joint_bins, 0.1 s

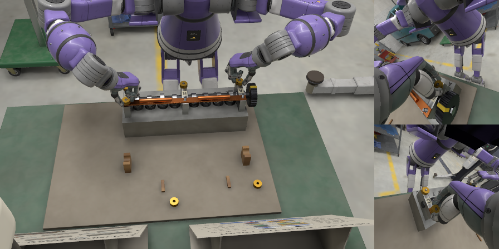R joints 141 58 -114 92 139 -93 -99, 423 -250 156, 0 -1 -100, -65 76 -1, 18, tips 14 30 124, 23 64 125, 6 64 125, -10 40 62. L joints 123 56 -87 116 131 -81 -68, 355 124 154, 0 0 -100, 60 80 0, 18, tips 15 -31 124, 24 -64 126, 7 -64 125, -10 -40 62. Torso joints 429. Base. Camera 1261 -134 1001, -65 6 -76, 8 100 1

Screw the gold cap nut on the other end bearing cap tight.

133 143 127 143 119 150 166 9 128 128 128 128 128 128 128 128 128 128 128 127 127 113 129 118 130 106 99 9 128 128 128 128 127 128 128 128 128 128 128 128 128 128 128 128
